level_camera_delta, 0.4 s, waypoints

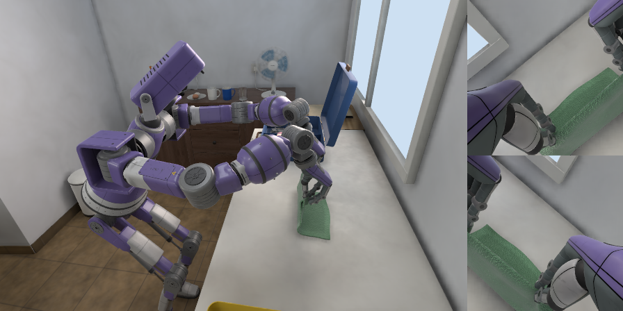R 201 550 684, -25 97 5, 97 26 -4, 0, tips 16 36 125, 22 50 126, 4 49 125, -13 48 122. L 231 551 845, -26 97 5, -91 -26 31, 0, tips 16 -38 124, 22 -52 126, 4 -40 121, -13 -47 122. Base. Camera 690, -4 49 87, 100 7 0

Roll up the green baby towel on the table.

R478454505497501482500t504538480i497477488m501490494r500500500 L482453505497502483500t503464481i495526487m501501499r500499500 B500500500
